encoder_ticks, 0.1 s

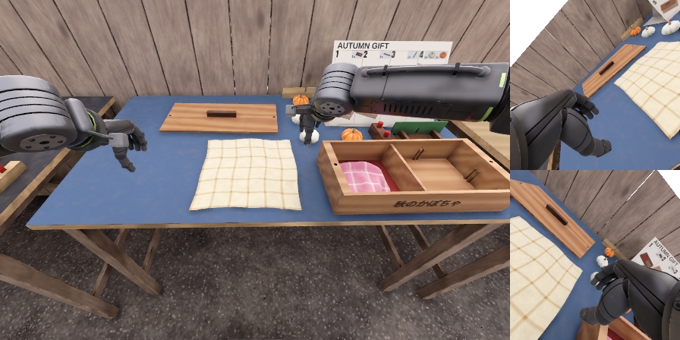R joints 115 37 -115 101 70 -61 72, 594 -135 143, 3 -1 -100, 100 -1 3, 40, tips 12 13 104, 18 66 105, 3 66 106, -11 66 102, -23 68 92. L joints 133 72 -120 132 69 -69 65, 465 254 182, 9 0 -100, -100 -1 -9, 46, tips 12 -10 104, 18 -68 106, 3 -68 105, -11 -69 102, -23 -70 92. Torso joints 611. Base. Head 0 46. Camera 134 1 482, 69 0 -72, 0 -100 0
3355,2469,744,3197,2843,1352,2870,40,12,13,104,18,66,105,3,66,106,-11,66,102,-23,68,92,3559,2865,684,3554,2834,1262,2787,46,12,-10,104,18,-68,106,3,-68,105,-11,-69,102,-23,-70,92,611,0,0,2048,2048,2569

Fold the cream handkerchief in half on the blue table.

3340,2425,746,3185,2829,1354,2910,42,12,12,104,18,67,105,3,66,105,-11,67,102,-23,68,92,3560,2865,684,3554,2836,1262,2786,46,12,-10,104,18,-68,106,3,-68,105,-11,-68,102,-23,-70,92,610,0,0,2048,2048,2570
